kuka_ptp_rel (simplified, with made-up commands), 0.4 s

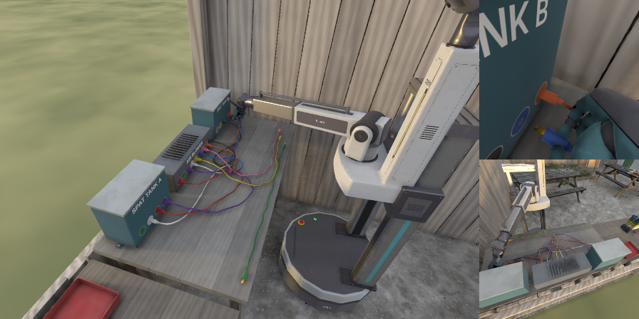R joints 29 82 240 -21 -54 82, 758 -434 47, 39 13 -91, -6 -99 -16, 0, tips 17 35 104, 19 59 104, 7 33 70, -8 28 64, -17 31 56. Torso joints 662. Base. Camera 410 1046 902, 15 -77 -62, -98 -21 2

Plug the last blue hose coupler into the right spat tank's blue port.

PTP_REL {A1 0.00, A2 -0.30, A3 5.1, A4 0.20, A5 0.22, A6 -0.46}
GRIP(0.1)
SET_thumb({thumb_x -0.8, thumb_y -7.7, thumb_z 6.3})
SET_index({index_x -1.7, index_y 6.8, index_z 6.9})
SET_middle({middle_x 0.5, middle_y -1.2, middle_z -1.2})
SET_little({little_x 0.5, little_y 0.0, little_z -2.5})
